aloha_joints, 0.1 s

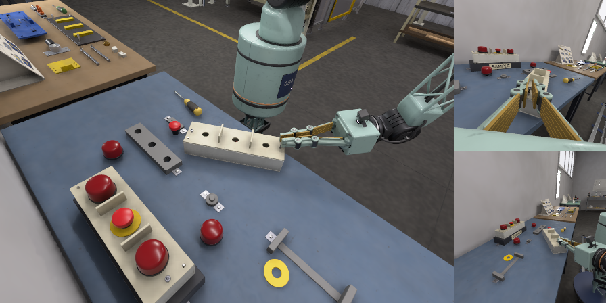R joints 12 65 125 -63 75 9, 368 -372 98, -65 -74 -18, -75 66 0, 9. Torso joints 226. Base. Camera 557 -882 569, -43 52 -74, 71 70 8
[0.214, 1.134, 2.184, -1.103, 1.312, 0.163, 0.05, 0.226, 0.000, 0.000, 0.000]

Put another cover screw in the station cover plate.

[0.212, 1.139, 2.181, -1.102, 1.311, 0.165, 0.00, 0.226, 0.000, 0.000, 0.000]
